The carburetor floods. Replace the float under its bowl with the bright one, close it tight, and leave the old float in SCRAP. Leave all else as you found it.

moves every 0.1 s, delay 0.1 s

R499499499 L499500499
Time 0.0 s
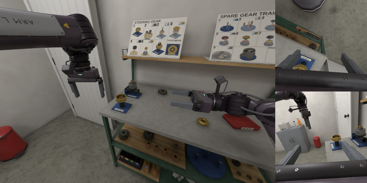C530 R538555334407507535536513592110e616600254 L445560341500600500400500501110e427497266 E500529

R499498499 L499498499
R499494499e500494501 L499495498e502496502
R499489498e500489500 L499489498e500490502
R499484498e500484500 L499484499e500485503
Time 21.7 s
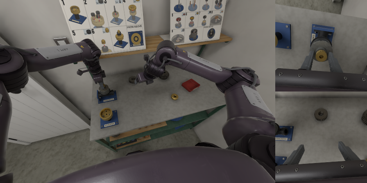C552 R510609358480585549593500537092e594562307 L438625361500600500479500598038e421532290 E488551

hold
L499499498500483500500
L500499498500457500500
L500499498500446500500
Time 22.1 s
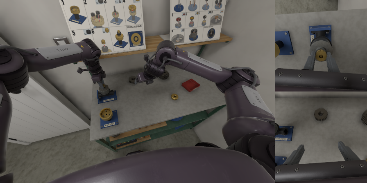C552 R510609358480585549593500537092e594562307 L438625361500600500480500598028e421532289 E488551

L500499498500445500500
L499499498500445500500e503510503
L499499498500445500500e502505501
L499499497500445500500e504503502
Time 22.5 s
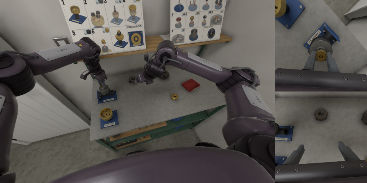C552 R510609358480585549593500537092e594562307 L438625361500600500414500551028e420537290 E488551

L499499497500444500500e505501502
L500499498500444500500
L500499498500448500510
L500499498500465500500
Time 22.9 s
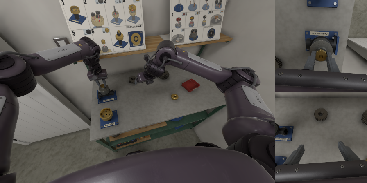C552 R510609358480585549593500537092e594562307 L438625361500600500405500470028e420538290 E488551

L499499497500483500500
hold
L500500498
hold
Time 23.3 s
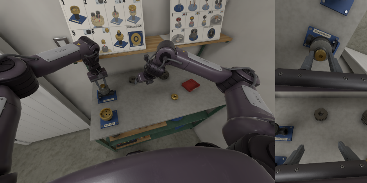C552 R510609358480585549593500537092e594562307 L438625361500600500415500448038e419540290 E488551

hold
hold
hold
L500499498501523500500e505494501
L500499498501546500500
